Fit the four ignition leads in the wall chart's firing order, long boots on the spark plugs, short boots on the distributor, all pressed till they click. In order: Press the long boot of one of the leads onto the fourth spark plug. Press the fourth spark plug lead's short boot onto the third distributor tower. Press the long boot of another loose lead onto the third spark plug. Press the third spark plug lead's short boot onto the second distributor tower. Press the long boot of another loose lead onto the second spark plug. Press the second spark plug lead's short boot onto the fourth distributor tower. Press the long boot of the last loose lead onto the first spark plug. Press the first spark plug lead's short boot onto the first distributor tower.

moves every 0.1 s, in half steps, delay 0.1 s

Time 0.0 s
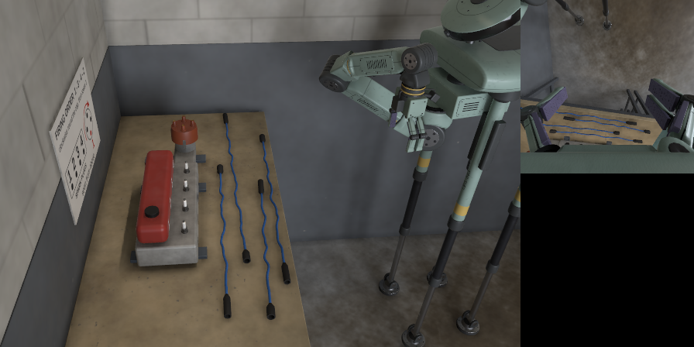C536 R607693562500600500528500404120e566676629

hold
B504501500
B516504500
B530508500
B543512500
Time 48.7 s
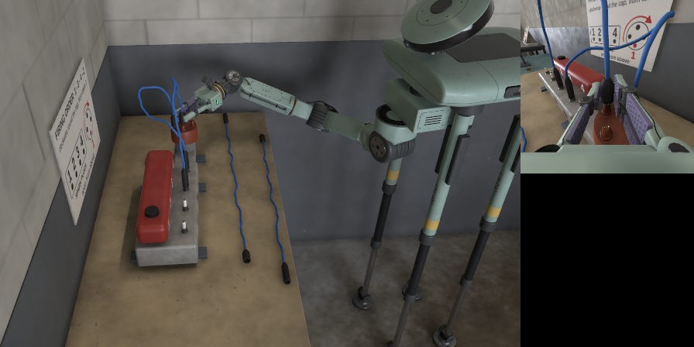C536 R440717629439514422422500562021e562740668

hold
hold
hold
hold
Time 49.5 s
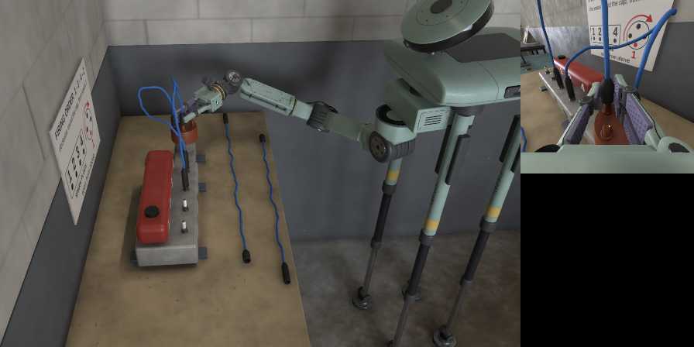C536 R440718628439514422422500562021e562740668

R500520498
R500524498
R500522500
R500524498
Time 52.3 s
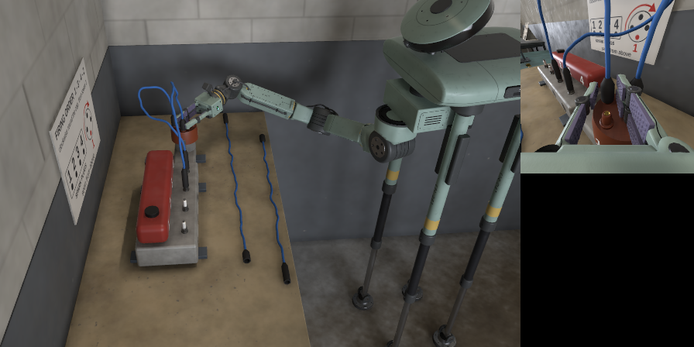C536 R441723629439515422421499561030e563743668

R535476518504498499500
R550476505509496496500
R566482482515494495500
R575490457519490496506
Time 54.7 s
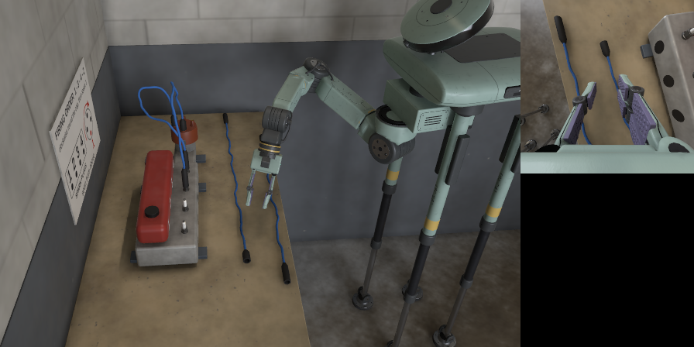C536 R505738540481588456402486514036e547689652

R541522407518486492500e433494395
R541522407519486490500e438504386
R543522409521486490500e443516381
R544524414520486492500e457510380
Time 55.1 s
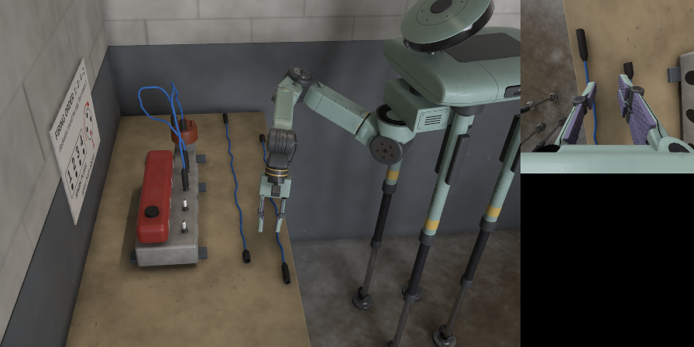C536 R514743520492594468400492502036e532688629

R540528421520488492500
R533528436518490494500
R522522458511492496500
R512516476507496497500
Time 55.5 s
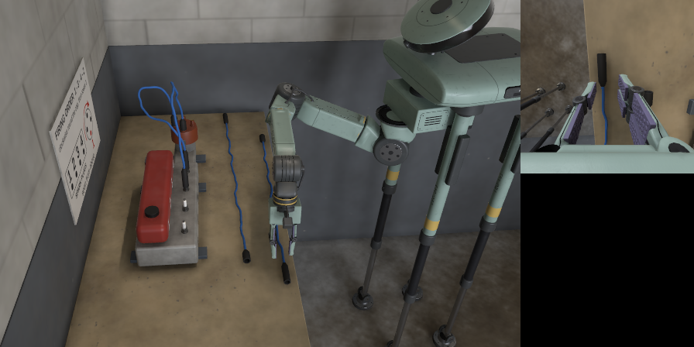C536 R522749503500599483400499492036e525690604

R504508493
hold
hold
hold
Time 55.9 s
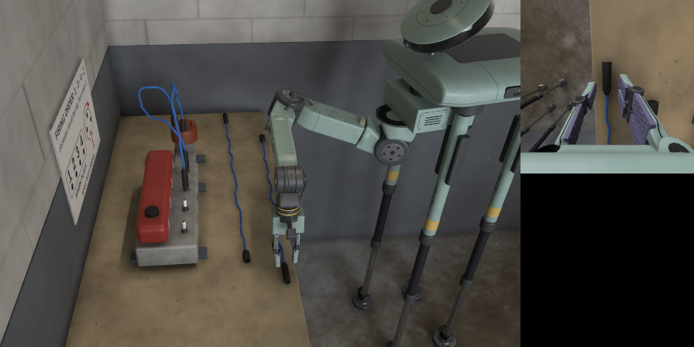C536 R524751500502599486400500491036e524690599

R500508500500500500492
R500518498
R501532496
R501542496
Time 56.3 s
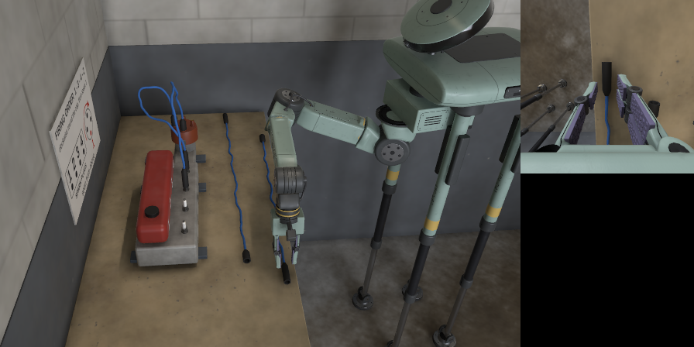C536 R524753500501599486400500491029e524691599

R501538496
R501530496
R500518498
R500508500
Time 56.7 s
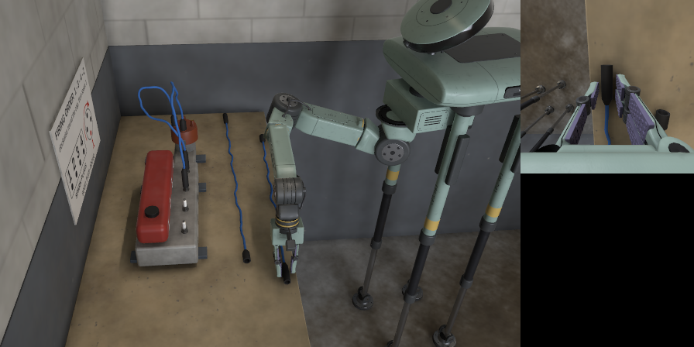C536 R524761499502599486400500491028e523695598

hold
hold
R500500500502500500472
hold
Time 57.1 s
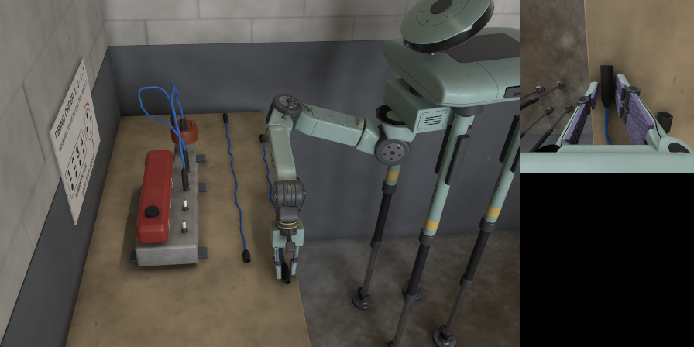C536 R524762499501599486400500491028e523695598

hold
hold
hold
hold
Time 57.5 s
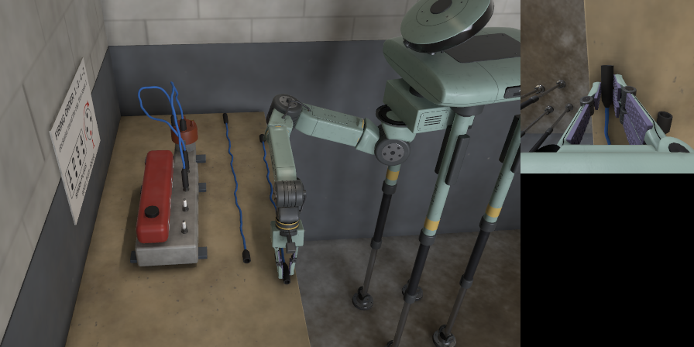C536 R524762499501599487400500491019e523695597

hold
hold
hold
hold
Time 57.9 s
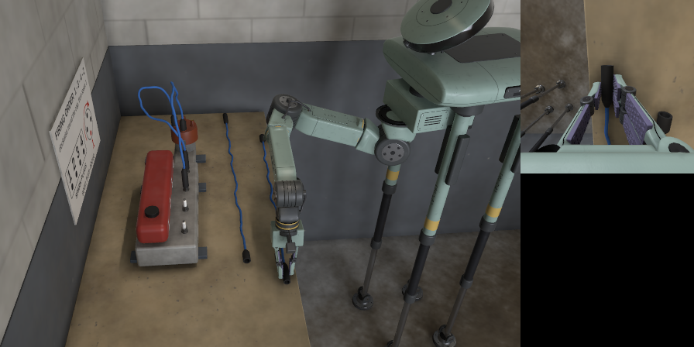C536 R524762499501599487400500491019e523695597

R498490500
R494478501502498502500
R481456504506492508500
R466434507511488513500
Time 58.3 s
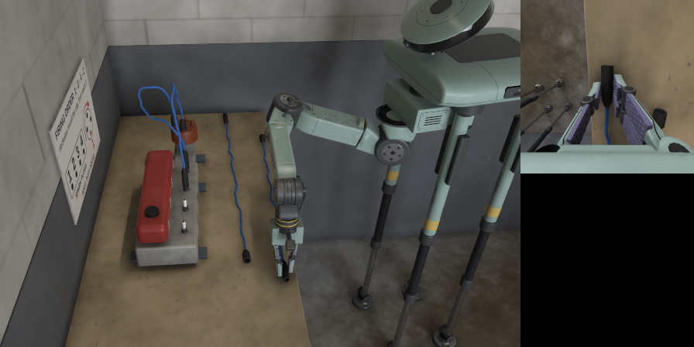C536 R523759499500599488401499489019e523694597

R452424512514486520500e508474483
R442422514517482524500e508478481
R435426514519480527500e509478479
R433426516518482529500e506484481
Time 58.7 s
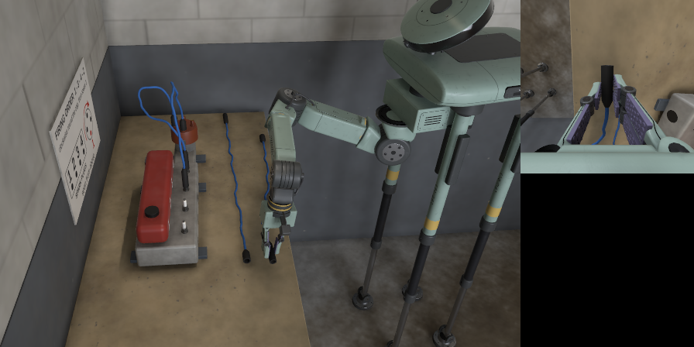C536 R512742501486599498404486476019e525687594

R432432518518482529500
R433438516518482529500
R435440516518482531500
R436442518516482530500e511478498
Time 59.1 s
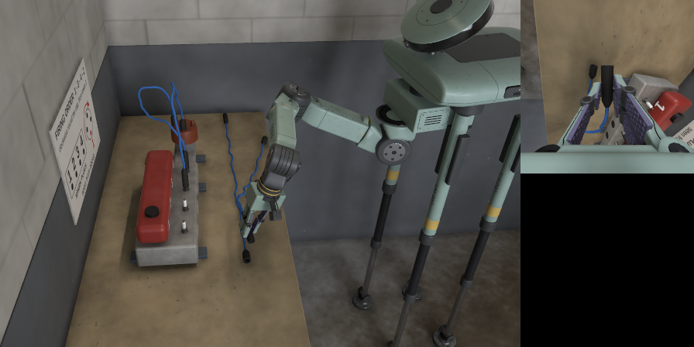C536 R497727505465594507413471461019e528681590

R438444519516482528500e504492499
R436446520518484529500e506488501
R440450519520484529500e508484502
R442450522520484529500e503494507
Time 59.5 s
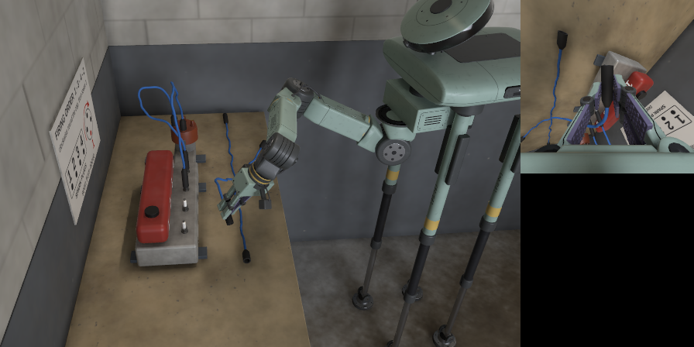C536 R483715509445583513426460445019e530678590

R444456522520484529500e498504510
R445460525522484528500e495508513
R450464524523484526500e499500514
R451466526523486526500e500502518
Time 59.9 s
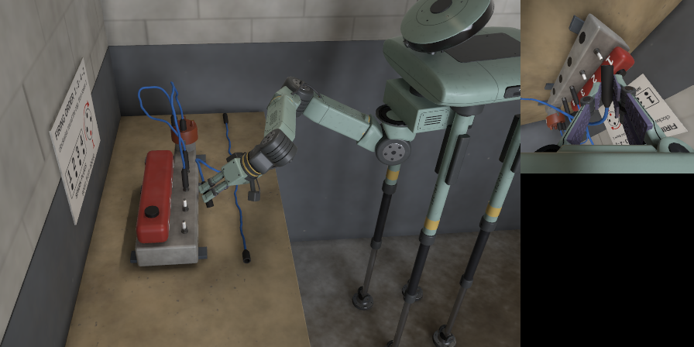C536 R471706514428567517443457431019e529678592

R455470529525486526500e497508524
R460480530526484522500e492516527
R464486533528484521500e493518533
R469496536528486521500e498508536
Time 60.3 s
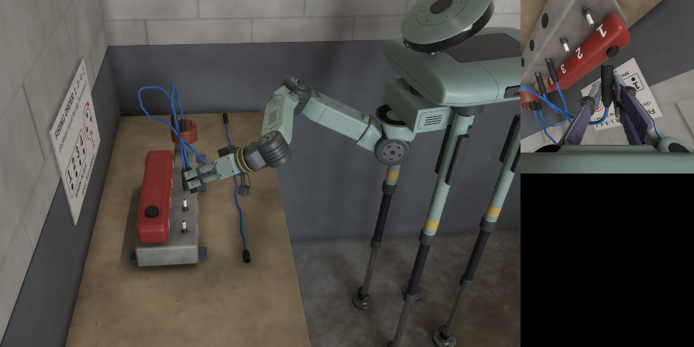C536 R462700521416550519459462417019e529679597

R475508539529486519500
R481518541529484517500e501508549
R484530544529484515500e496528554
R488544544529482515500e499526557
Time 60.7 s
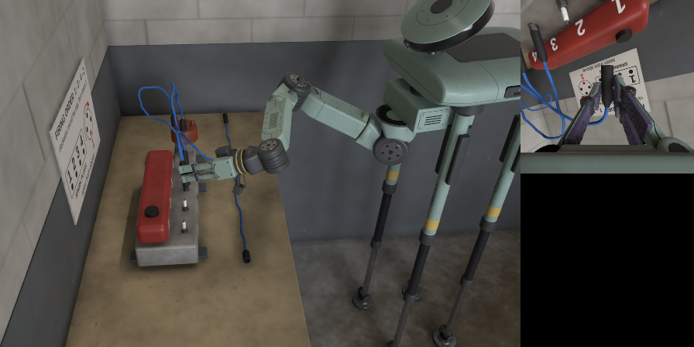C536 R457701528408536519471475408019e529681606

R492558543527482516500
R493568541527482516500
R493568531521486515500
R493564523516488512500
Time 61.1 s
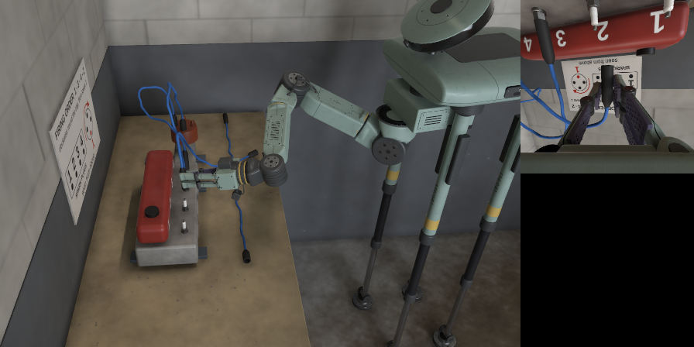C536 R455715539402519511488495401019e529685619

R495546513509492506500
R497524505
hold
hold
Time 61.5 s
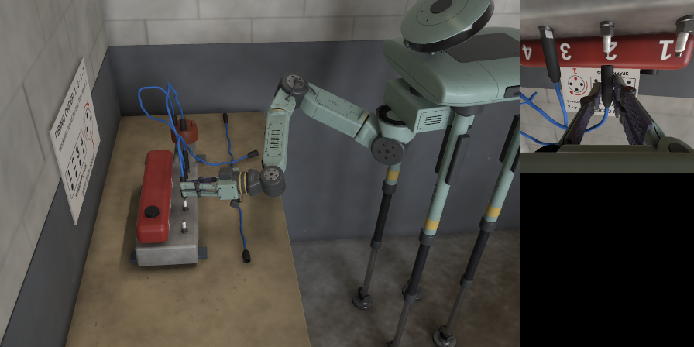C536 R454724541401514507493500400019e529688622

hold
R500500502
R500500502502500502500
R500504500
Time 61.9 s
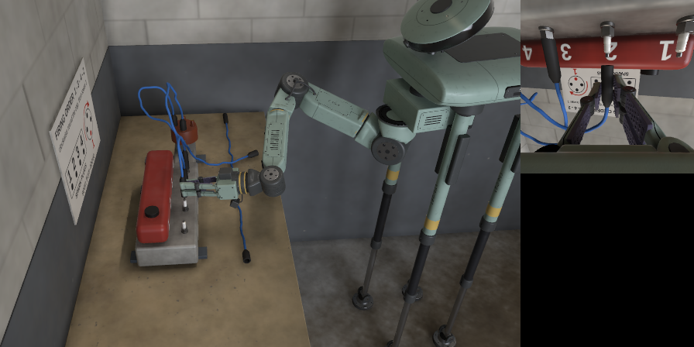C536 R454724541401514507493500400019e529688622

R498506500
R498512500502500500500
R500518500
R500524500
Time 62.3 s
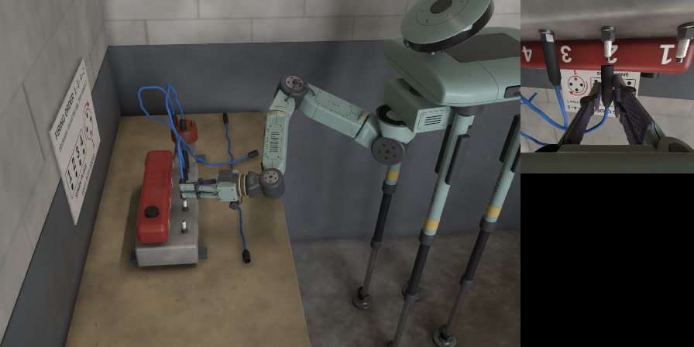C536 R453725541401513507493501400019e529689622

R500526500500500502500
R500526500
R500524500
R500526502
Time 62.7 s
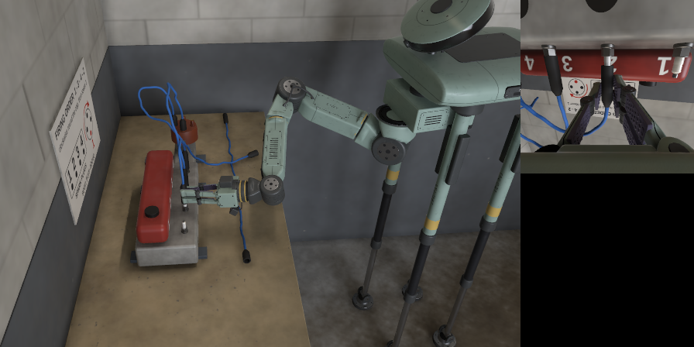C536 R454731541401512507493501400019e528692621

R498524502
R498524502
R498526502
hold
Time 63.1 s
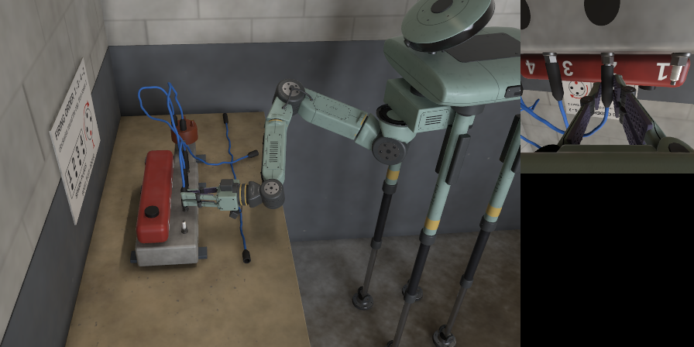C536 R454733541401511507493500400019e527694620

hold
R498506502
R498496502
R498494502
hold
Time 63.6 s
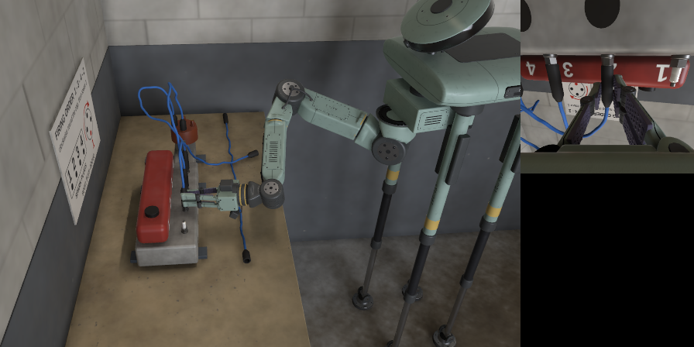C536 R453733541401512507493500400019e527693620

hold
R500498502500500502517
R500502502
hold
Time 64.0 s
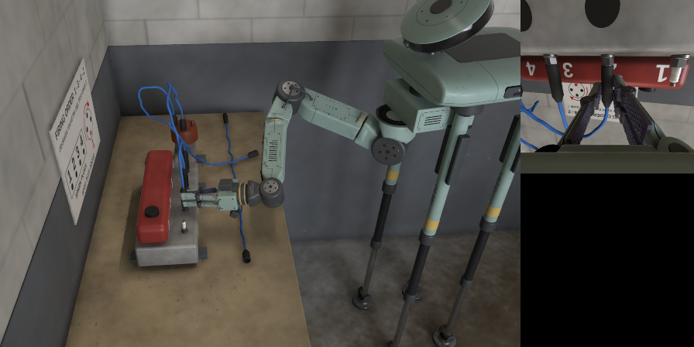C536 R453733541401513507493501400019e527693621

hold
R500502498
hold
hold
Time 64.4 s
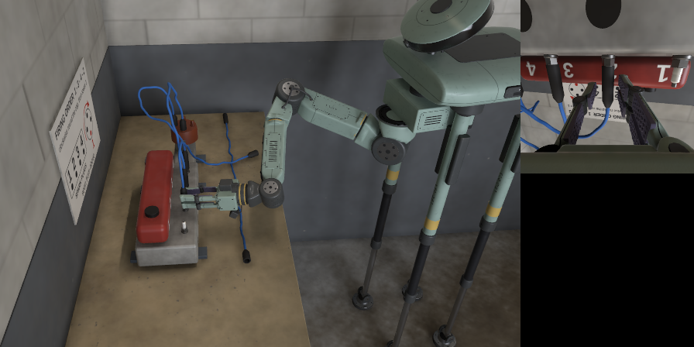C536 R453734542401512507493500400036e527693621

hold
R506500499
R515496499
R526492502e503500507
R538492504498504498500
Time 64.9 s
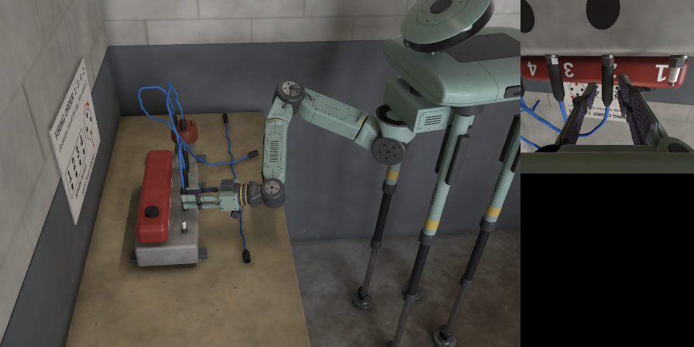C536 R455733541401512507493500400036e527693621

R543494520493512496500
R544496534486518497500
R541500554480524496500e508488510
R537502572477530495500e512482519
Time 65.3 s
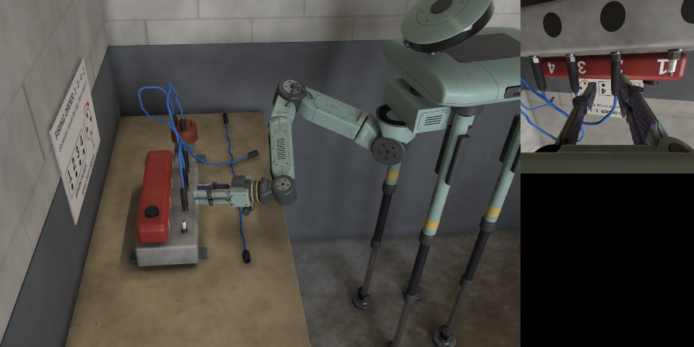C536 R464732545402515513486495401036e528693623

R533504581477530495500e515492532
R532508585477530493500e520484537
R530508587475530492500e523488542
R528508586475530494500e524500548
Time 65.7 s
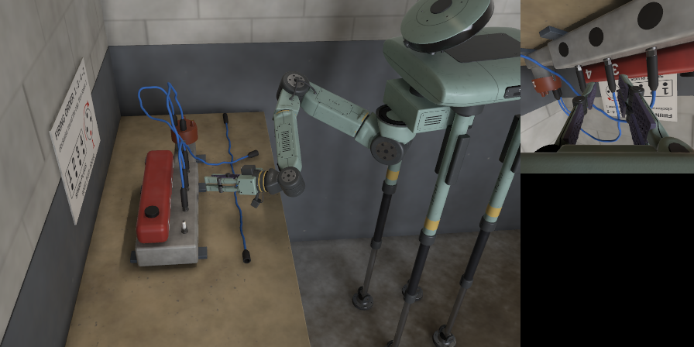C536 R471733560406522528468481407036e532690629

R525510581475530492500e526492541
R523508573475530492500e527488537
R522508568477530493500
R518508564477530491500
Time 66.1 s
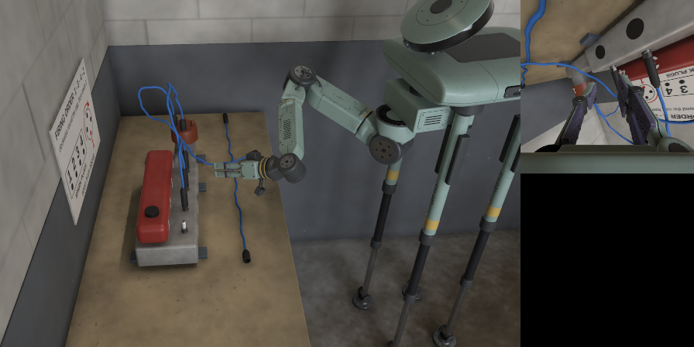C536 R477735580417535544445466424036e538688639

R517508559477530491500e522494530
R516506555479530493500e523484524
R516504549479530493500
R514506546477530491500e519498523
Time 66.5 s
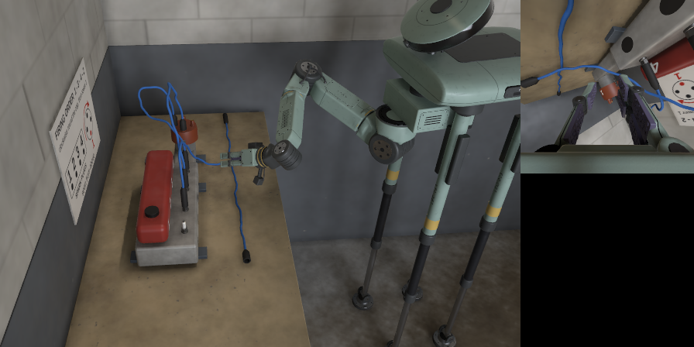C536 R481736593431548554428458444036e543688646

R515506544479530491500e521484517
R515504542481530492500e518494518
R513504542479532491500e518500520
R512504540479530491500e521486515
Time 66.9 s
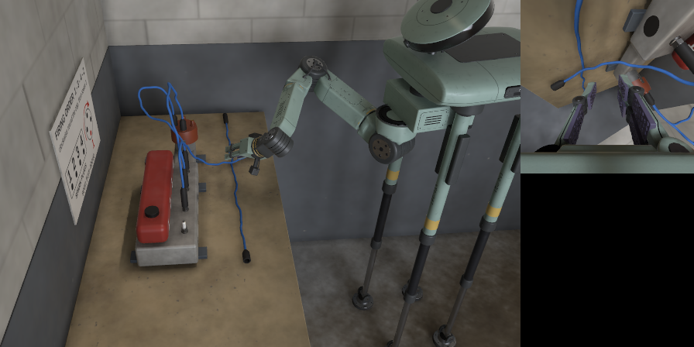C536 R485737603447561559415456470036e547687651

R514502540479530491500e521486515
R514504538479530491500
R512506538479532491500e518506520
R512504538481532492500e524486514
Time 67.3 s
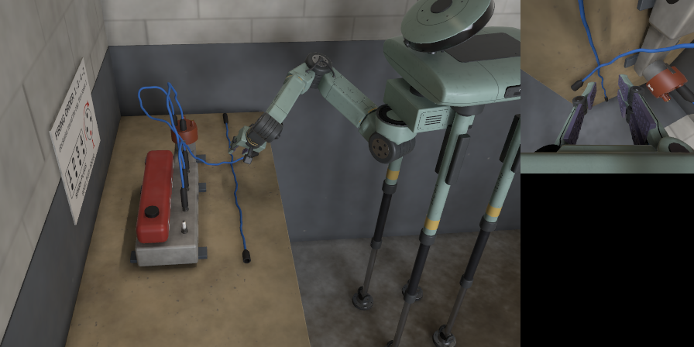C536 R488738612465573559409459497036e551686655

R512502536481530494500e524486514
R512504536481530494500
R512506536479530491500
R512504536479530491500
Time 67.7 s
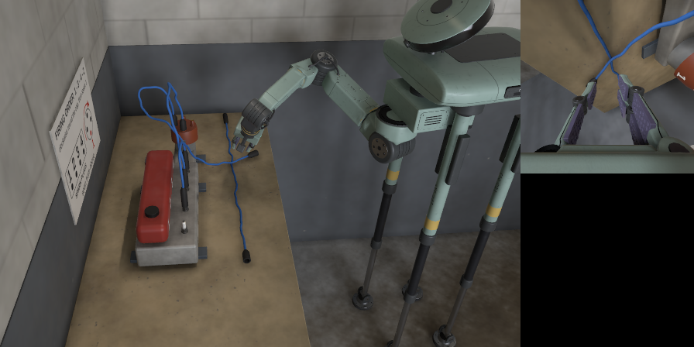C536 R490739620483583553409466525036e556685659

R512504536481532494500e518508518
R513504534481532494500e524488512
R513504534479532493500e526490514
R511504535479530493500
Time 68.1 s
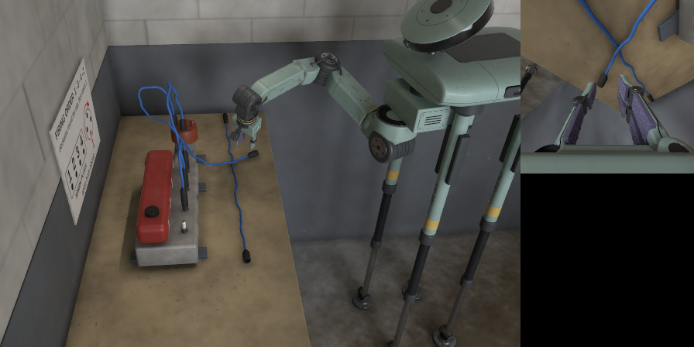C536 R493740627499591542417477550036e561686663

R511506535481530494500
R513508534481530494500
R511510531481528494500
R510510527483526494500e520504513
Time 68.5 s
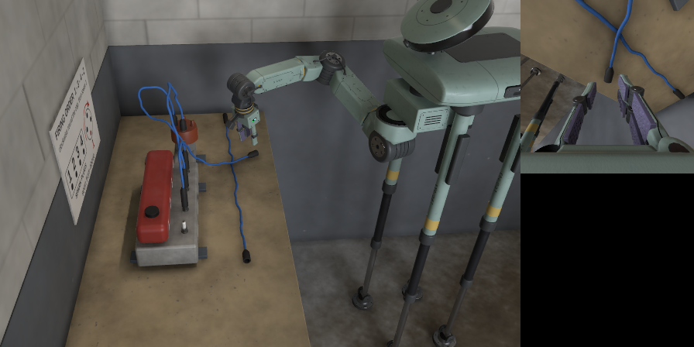C536 R496741635512596525430490571036e565689667

R508510520487518495500e517492506
R506508512492510498500e512490503
Re506492501
R500500502
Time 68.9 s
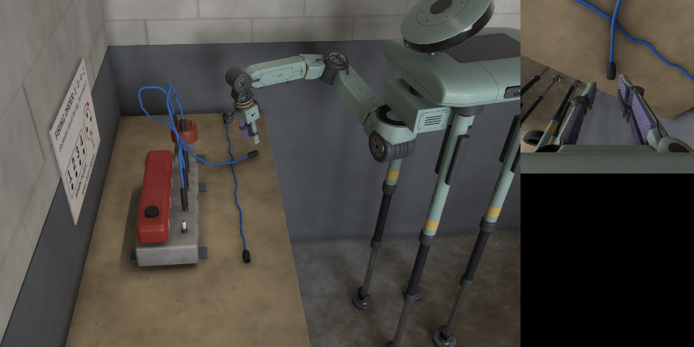C536 R498743639518597514440500580036e569689669

hold
hold
R500510500500500502495
R500522502497500503500
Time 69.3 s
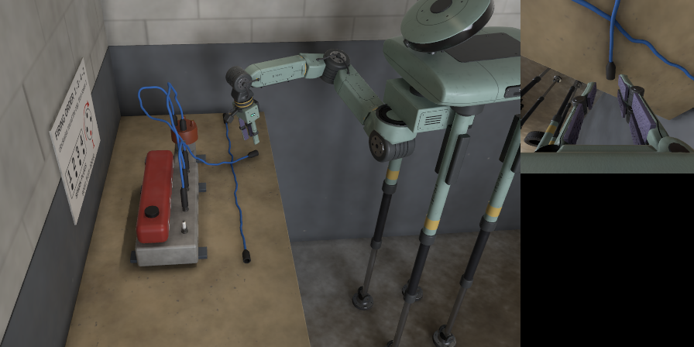C536 R498744640518598513441500581036e569688669

R498540508495498505500
R497554512494498509500
R498560510494498509500
R501552506497498505500
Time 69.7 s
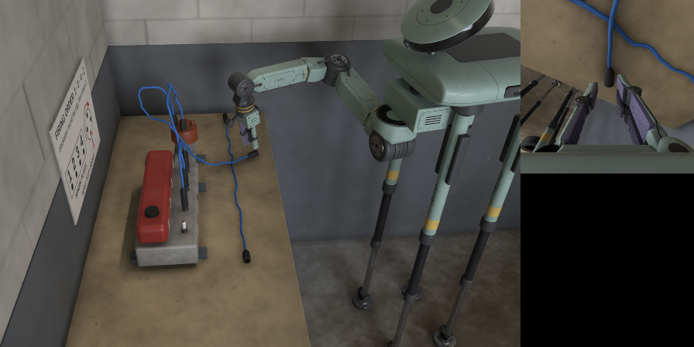C536 R497750641515598511440500580031e571693672

R503542503
R503530503
R502518502
R500510502
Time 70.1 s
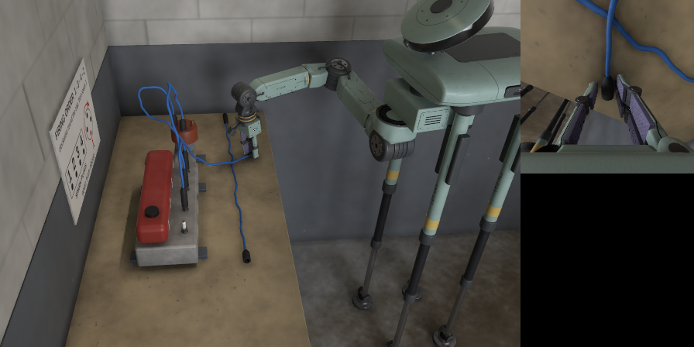C536 R498761642511599509440500580031e573698674

R500504500
hold
R500498500500500500469
hold
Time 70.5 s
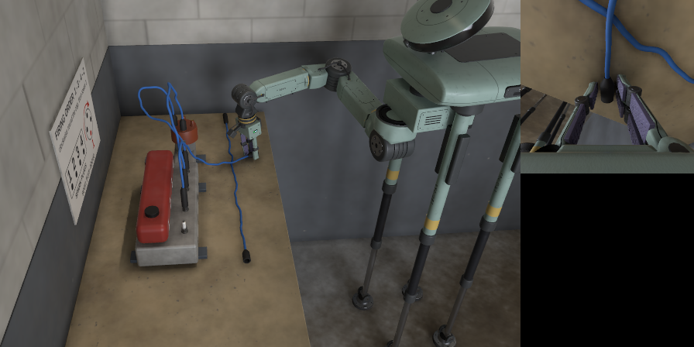C536 R498763642511599509440500580031e573699675

R500500500
hold
hold
hold
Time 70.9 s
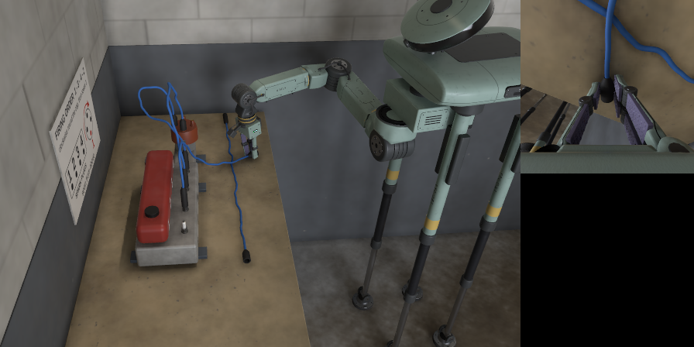C536 R498762642511599509440500580022e573699675

hold
hold
hold
hold
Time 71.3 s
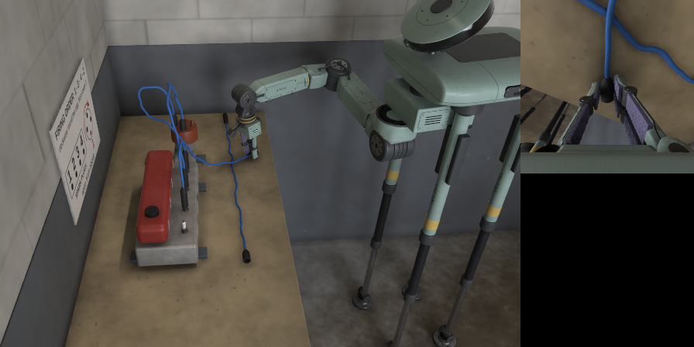C536 R498762642511599509440500580021e573699675

R498492500498500502500
R494478499497500503500
R484452498494500509500
R474430498488500516500
